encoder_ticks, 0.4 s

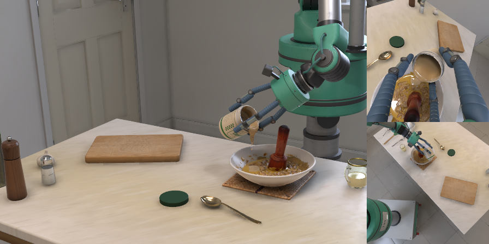R joints -71 32 35 78 -63 64 -101, 489 603 170, 73 -34 -59, 27 -65 71, 81. Torso joints 152. Camera 903 2176 726, -15 -94 -32, -98 17 -4
1240,2413,2450,2933,1330,2778,900,81,152

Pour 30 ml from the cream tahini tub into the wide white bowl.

1240,2414,2450,2933,1330,2779,900,72,152
